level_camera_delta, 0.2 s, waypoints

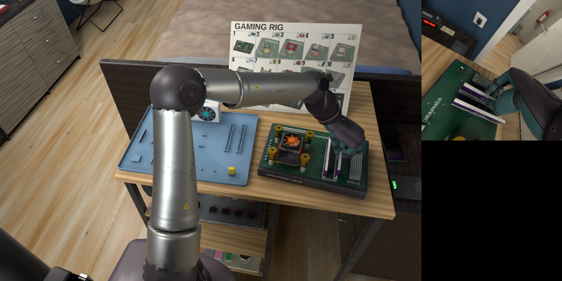R 307 678 557, -1 100 -1, 92 1 -40, 2, tips 15 37 124, 24 53 126, 7 55 125, -10 43 56, -22 42 51. Base. Camera 774, -6 73 68, 100 8 0

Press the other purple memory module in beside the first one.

R500503501499501499498t502515495i498492497m499494497r500500500l500500500 B500500500
